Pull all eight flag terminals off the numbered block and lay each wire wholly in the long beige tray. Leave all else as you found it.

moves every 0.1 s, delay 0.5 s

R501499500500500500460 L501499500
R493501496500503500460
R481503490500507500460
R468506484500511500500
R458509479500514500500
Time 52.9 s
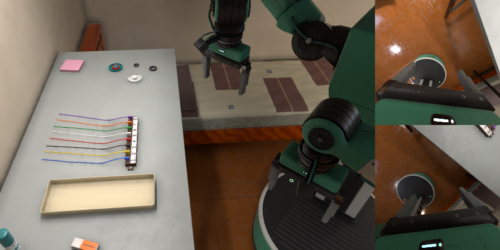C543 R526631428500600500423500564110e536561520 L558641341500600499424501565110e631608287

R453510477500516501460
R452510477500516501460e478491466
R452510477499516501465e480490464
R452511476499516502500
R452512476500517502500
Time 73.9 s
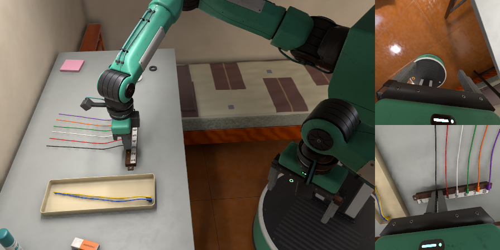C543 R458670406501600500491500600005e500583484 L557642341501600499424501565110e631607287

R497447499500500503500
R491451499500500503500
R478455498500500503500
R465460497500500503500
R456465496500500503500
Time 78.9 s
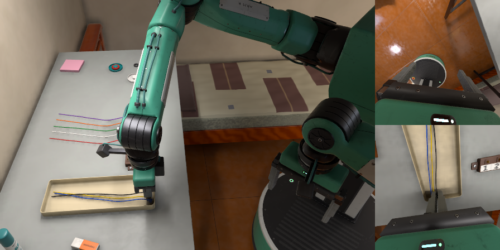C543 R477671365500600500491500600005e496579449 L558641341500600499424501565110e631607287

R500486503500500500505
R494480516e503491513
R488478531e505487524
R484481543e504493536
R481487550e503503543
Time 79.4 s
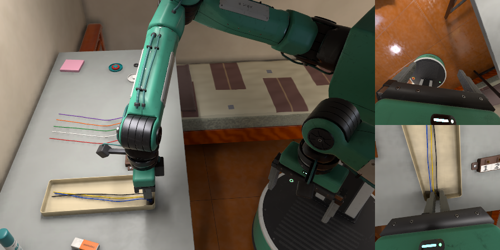C543 R477670365500600500491500600012e496579449 L558641341500600499424501565110e631607287

R479493554e503510545
R479497553501500500500e504514543
R480501553
R481504551
R483509543
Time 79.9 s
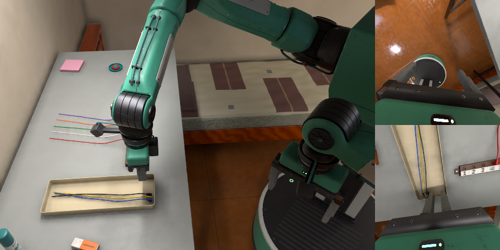C543 R471662379500600499491501600017e498575465 L558641341500600499424501565110e631607287

R488513532
R494516516
R499516506
R501512501
R501508500
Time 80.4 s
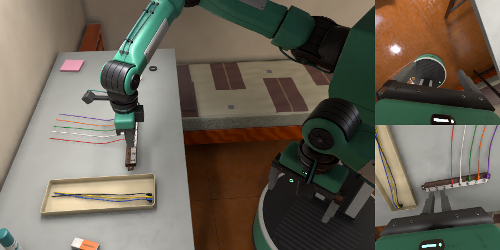C543 R460662406500600499491501600017e502584487 L558641341500600499424501565110e631607287

hold
R502500500
hold
R502498500500500500484
hold
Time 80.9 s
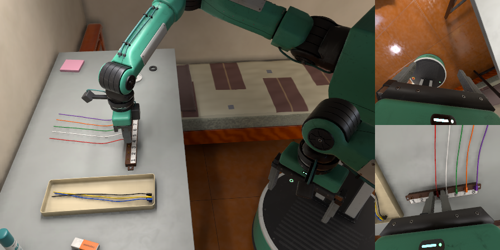C543 R457670412500600500491500600017e502587489 L558641341500600499424501565110e631607287

hold
R501499500
hold
hold
R501492500
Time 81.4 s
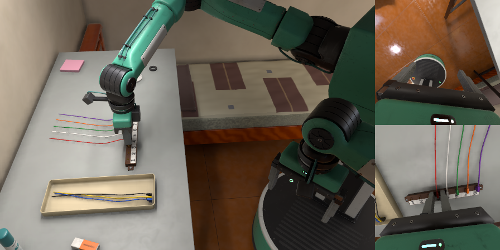C543 R457671412500600500491500600007e502587489 L558641341500600499424501565110e631607287

R501486500
R501477500
R501467499
R501465499
R501471500
R500463500e503494502
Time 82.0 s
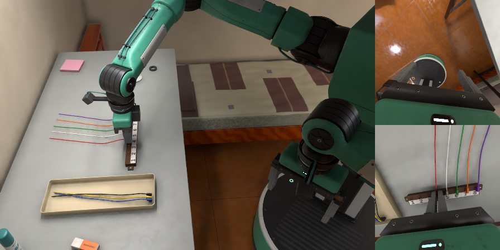C543 R457671412501600500491500600005e502587489 L557642341501600499424501565110e631608287

R500452500500500501500e503492502
R497448500500500502500
R491451499500500502500
R478456498500500503500
R466460497500500503500
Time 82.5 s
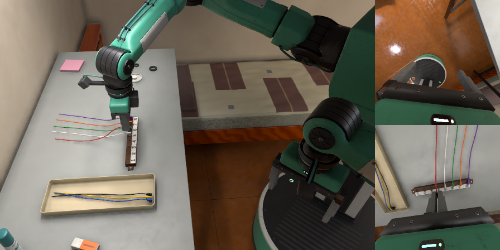C543 R457654412500600500491500600005e504583491 L558642341501600499424501565110e631608287

R457465496500500503500
R453469496500500503500
R456471496500500503500
R462472497500500503500
R476474496
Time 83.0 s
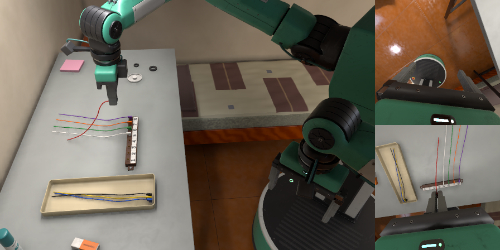C543 R448630411496600499491500600005e504575487 L558641341500600499424501565110e631607287

R488476494
R498481490
R502484485500500501500
R504488479
R504491474
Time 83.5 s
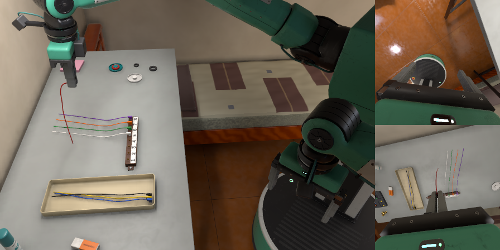C543 R427615409493600499491500600005e502568469 L558641341500600499424501565110e631607287

R504494468
R505496462
R506497457
R506498455
R506500457
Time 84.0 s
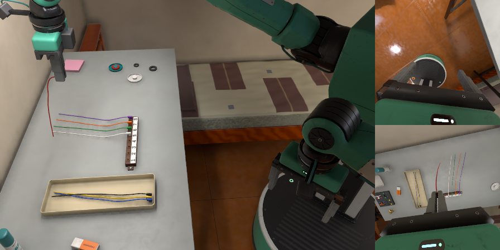C543 R426608400492600499491500600005e502565459 L558641341500600499424501565110e631607287

R505501460
R505504467500500501500
R505507473e500515471
R507511481
R511516488
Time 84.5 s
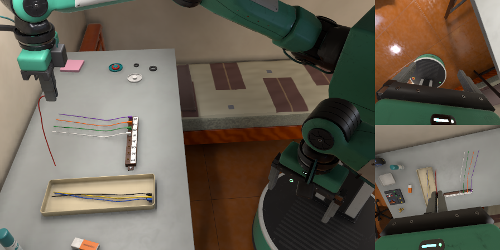C543 R428608378493600500491500600005e502565439 L558641341500600499424501565110e631607287

R523519495500500499500
R536522500499500498500
R546524503499500498500
R551525504500500497500
R552527504500500496500
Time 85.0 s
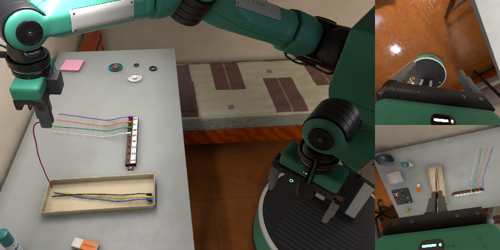C543 R430613365492600500491499600005e502569429 L558641341500600499424501565110e631607287

R550529503
R547534503500500497500
R543539503501500497500
R536545503
R529547501500500498500
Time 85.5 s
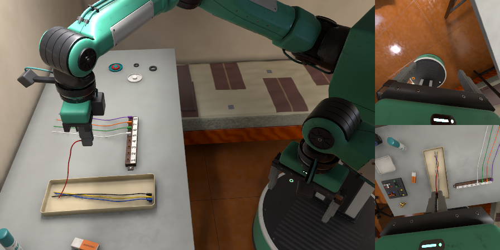C543 R453627366495600500491500600005e501566447 L558641341500600499424501565110e631607287

R521551501
R513549501
R507545501
R503536501e494518491
R501523500
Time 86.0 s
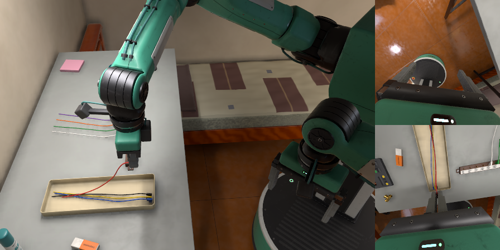C543 R473649367499600500491500600005e500570453 L558641341500600499424501565110e631607287

R501511500
hold
hold
R501499500
hold
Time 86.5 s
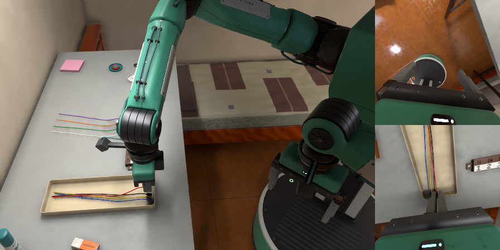C543 R476670367500600500491500600005e497577450 L558642341500600499424501565110e631607287

hold
hold
hold
R501498501500500500510
R501498501500500500507
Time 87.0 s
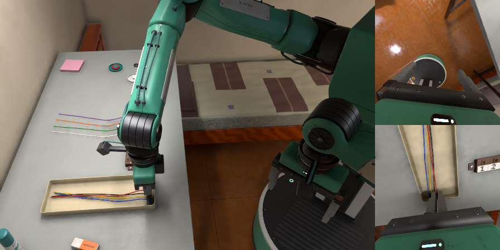C543 R476671367500600500491500600005e497578450 L558641341500600499424501565110e631607287

hold
hold
R502496500
R502490500
R499484507500500500505
R493479520
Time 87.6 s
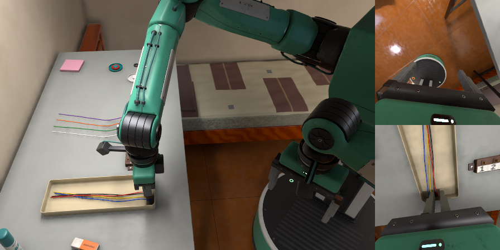C543 R476671367500600500491500600012e497578450 L558641341500600499424501565110e631607287

R488480533
R485484542
R484491547
R483494548
R483496548
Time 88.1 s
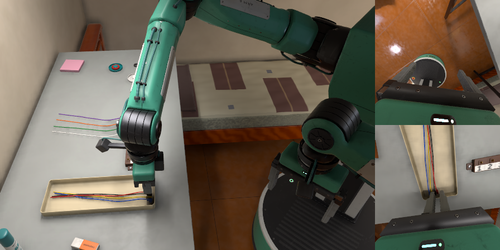C543 R476667369500600500491500600017e497576455 L558641341500600499424501565110e631607287

R483498547501500500500e505517538
R482501548e505521535
R483503547
R486507542
R490510532
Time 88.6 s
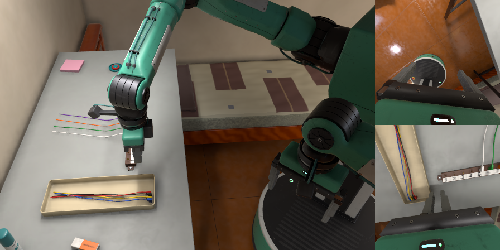C543 R467661391500600499491501600017e500579477 L558641341500600499424501565110e631607287

R494514520
R498516508
R500515502
R501510500
R501505500
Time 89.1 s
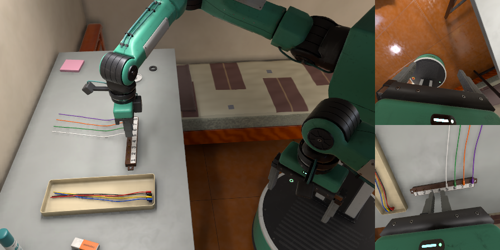C543 R458663415500600500491500600017e504590495 L558641341500600499424501565110e631607287

hold
hold
R502498500500500500484
hold
hold
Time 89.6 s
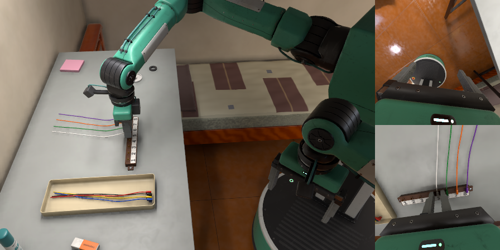C543 R456671418500600500491500600017e503592495 L558641341500600499424501565110e631607287

hold
hold
hold
R501492500
R501485500
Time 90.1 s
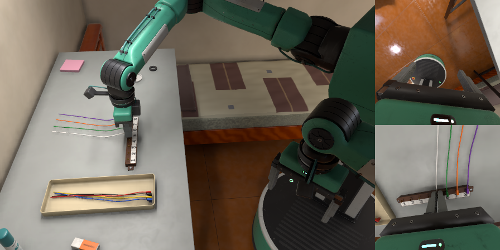C543 R456671418500600500491500600005e503592495 L558641341500600499424501565110e631607287

R501476500
R502468499
R502467500
R501472500
R500463500500500500500
R500452500500500501500e502492500
R497448500500500502500e501489497
R491451499500500502500e500484492
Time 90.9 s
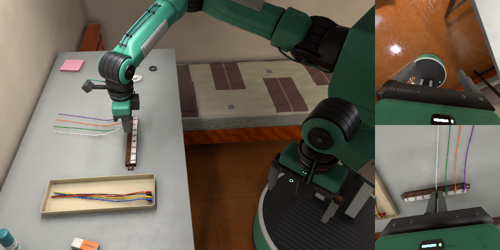C543 R457662418500600500491500600005e504590497 L558641341500600499424501565110e631607287

R477455498500500503500
R466461497500500503500
R457466496500500503500
R453469496500500503500
R455471496500500503500
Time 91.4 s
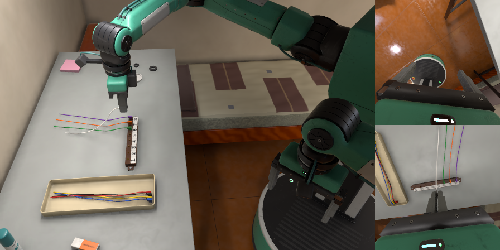C543 R455640418498600500491500600005e506585497 L558641341500600499424501565110e631607287

R462471496500500503500
R475473494
R489477491
R498481486
R502484480
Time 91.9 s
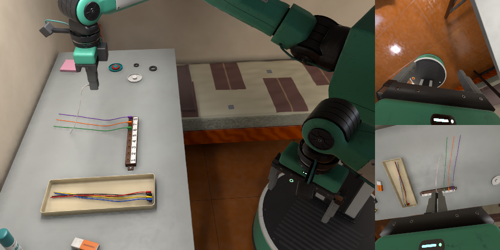C543 R434622416494600499491500600005e503573481 L558641341500600499424501565110e631607287

R504487474
R505490468500501501500
R505494462
R505496457
R506498452
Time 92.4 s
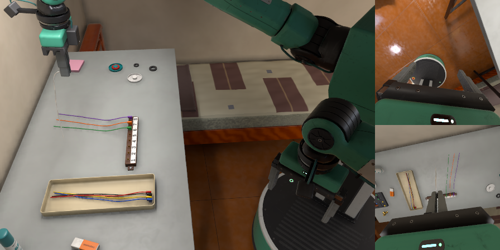C543 R425611411493600499491500600005e502568468 L558641341500600499424501565110e631607287

R507499449
R507500452
R506501458
R505504466
R505508472
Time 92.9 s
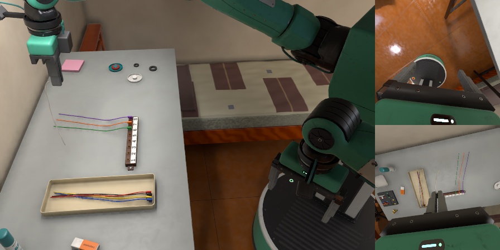C543 R427608392492600500492500600005e502565450 L558641341500600499424501565110e631607287

R507512480
R513515486
R525520495500500499500
R537523501500500498500
R546524504499499498500
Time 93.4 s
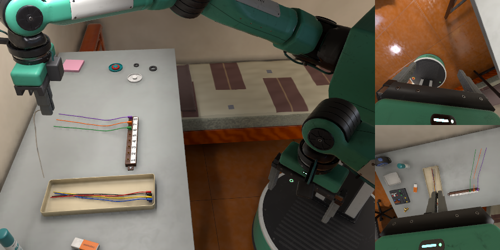C543 R429609369493600500492500600005e503568429 L558641341500600499424501565110e631607287

R551524505499500497500
R553527505500500497500
R550530505500500497500
R546535505500500497500
R541539505500500497500e495511512
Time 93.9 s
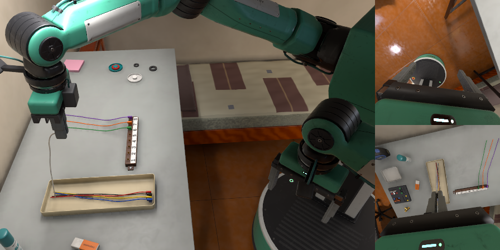C543 R440620365493600500492500600005e502566441 L558641341500600499424501565110e631607287

R535545505501500497500e493516506
R529549504
R519550503500500499500
R512549502
R506543501
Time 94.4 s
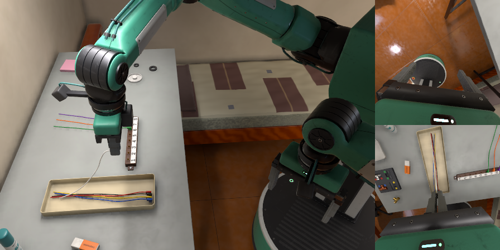C543 R465636367497600500491500600005e501567454 L558641341500600499424501565110e631607287

R502534501
R501520500
R501510501
hold
hold
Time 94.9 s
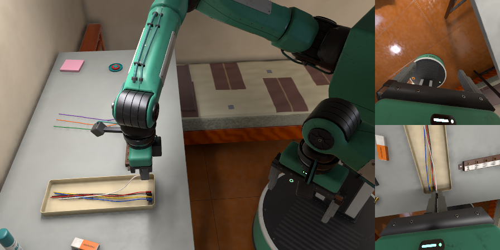C543 R476662369500600500492500600005e497575453 L558641341500600499424501565110e631607287

R501499500
hold
hold
hold
R502498500500500500510
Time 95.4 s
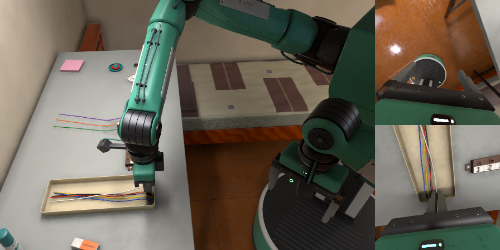C543 R476671369500600500492500600005e497577452 L558641341500600499424501565110e631607287

R502498500500500500507
hold
hold
R501496500
R501490500
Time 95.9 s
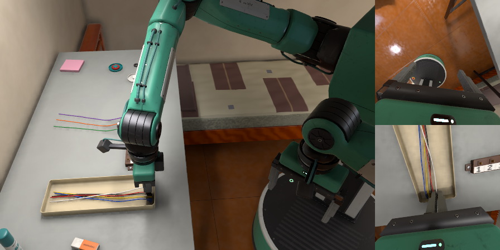C543 R476671369500600500492500600005e497577451 L558641341500600499424501565110e631607287

R498484508500500500505
R493479522
R488479537
R485485546
R483490550e503512545
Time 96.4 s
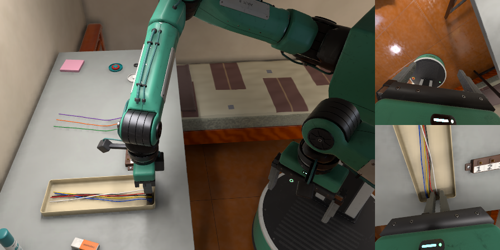C543 R476670369500600500492500600012e497577452 L558641341500600499424501565110e631607287

R483494551
R483496551
R483498551
R483501551
R483504551
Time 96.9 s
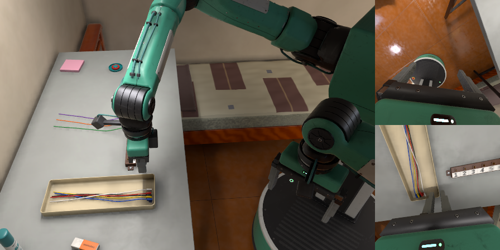C543 R470662385500600500491500600017e499578472 L558641341500600499424501565110e631607287

R485507545501500500500
R489510535
R493513522
R498516510
R500514503
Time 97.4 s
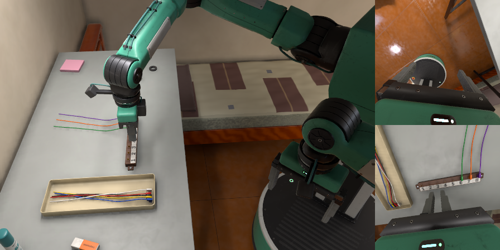C543 R460661411500600499491501600017e504588495 L558641341500600499424501565110e631607287

R501510500
R501505500500500500500
hold
hold
R502499500500500500484
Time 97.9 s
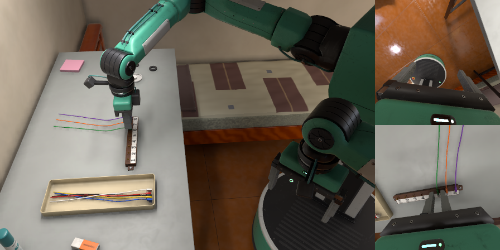C543 R456668424500600500491500600017e506595501 L558641341500600499424501565110e631607287

hold
hold
hold
hold
R501498500
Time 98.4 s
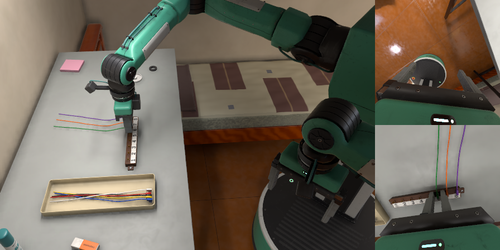C543 R456671424500600500491500600017e506595500 L558641341500600499424501565110e631607287

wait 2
R501492500e500501500
R501485500e500500500
R501476500e501498501
R501467499e500495499
R502467500
R501472500
R500464500500500500500
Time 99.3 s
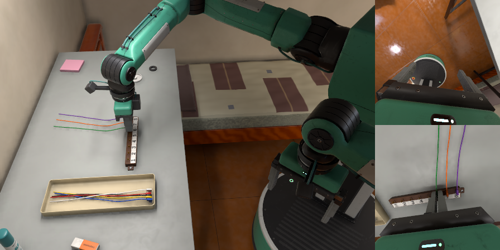C543 R456671424501600500491500600005e506596501 L557642341501600499424501565110e631608287

R500452500500500501500
R497447499500500502500
R491450499500500503500
R478456498500500503500
R466461497500500503500
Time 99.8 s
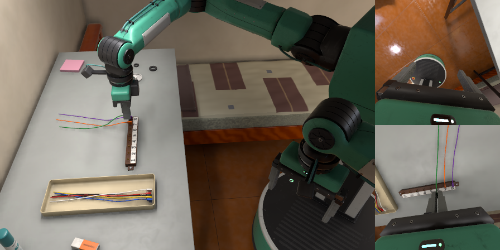C543 R456654424500600500491500600005e507594502 L558642341501600499424501565110e631607287

R456465496500500503500
R452468496500500503500e490476461
R455471495500500503500e490481459
R462472494500500503500
R477474491
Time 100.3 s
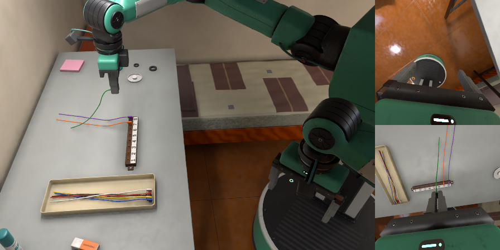C543 R447630424496600499491500600005e506583497 L558641341500600499424501565110e631607287

R490476488
R499481483
R502484477500500501500
R504487470
R505491465
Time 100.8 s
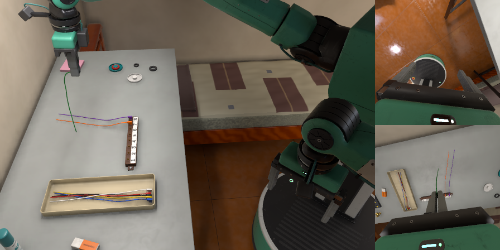C543 R425615420493600499491500600005e502572478 L558641341500600499424501565110e631607287

R505494458
R506496454
R506498449
R507498447
R506499449
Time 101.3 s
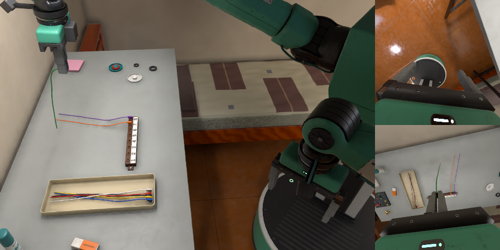C543 R425608407492600500491500600005e502567465 L558641341500600499424501565110e631607287

R506500455
R505503462
R505506469
R506510477
R509513483
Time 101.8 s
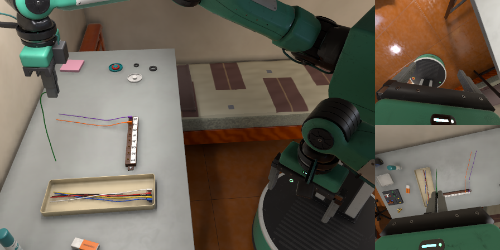C543 R428608381493600500491500600005e502566442 L558641341500600499424501565110e631607287

R519518492
R531521498500500499500
R543523504499500498500
R551525505500500497500
R553527506500500497500
